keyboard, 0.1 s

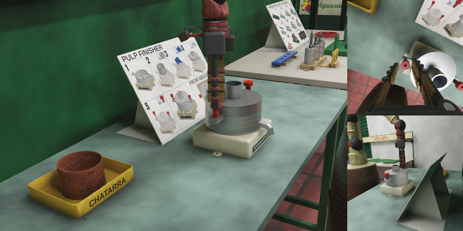R 95 333 952, 0 100 0, 15 0 99, 42. Base. Camera 510, -2 37 93, 100 5 0

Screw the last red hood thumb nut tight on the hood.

> d1 r18 z40
